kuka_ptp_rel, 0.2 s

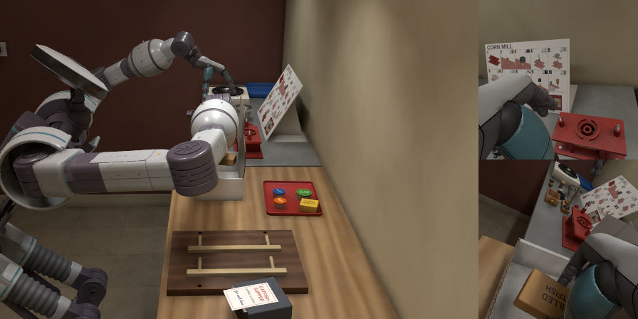R joints 138 28 -89 110 95 -56 12, 631 149 126, 0 0 -100, 29 96 0, 33, tips 22 21 153, 22 92 155, 9 56 78. L joints 125 91 -60 113 81 -79 60, 647 532 246, 18 -29 -94, -86 -51 -1, 119, tips 22 14 152, 30 -130 154, 6 -130 154. Torso joints 283. Base. Camera 521 -1605 866, 9 91 -40, 100 -9 3

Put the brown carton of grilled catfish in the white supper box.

R: PTP_REL {A1 -0.84, A2 0.06, A3 -0.46, A4 0.29, A5 -1.09, A6 0.56, A7 0.22}
R: GRIP(17.5)
L: PTP_REL {A1 -0.01, A2 -0.06, A3 -0.01, A4 -0.03, A5 -0.04, A6 -0.03, A7 0.02}
